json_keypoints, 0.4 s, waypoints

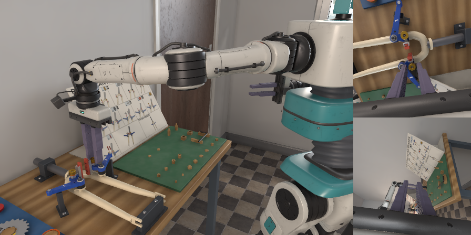R 390 51 198, 11 99 0, 0 0 -100, 22. L 194 742 102, 0 0 -100, 81 59 0, 26. Base. Camera -550 754 513, 87 -32 -37, -34 -94 1
{"right": {"points": [376.3, -68.7, 197.6, 389.9, 50.5, 218.5, 390.0, 50.5, 176.6]}, "left": {"points": [193.9, 741.6, 222.0, 212.4, 755.2, 102.0, 175.3, 728.4, 102.0]}, "base": [0.0, 0.0, 0.000]}

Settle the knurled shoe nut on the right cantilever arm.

{"right": {"points": [376.3, -68.7, 197.5, 389.9, 50.6, 218.5, 390.0, 50.5, 176.6]}, "left": {"points": [192.7, 741.2, 247.2, 210.9, 754.5, 127.3, 174.8, 728.5, 127.2]}}
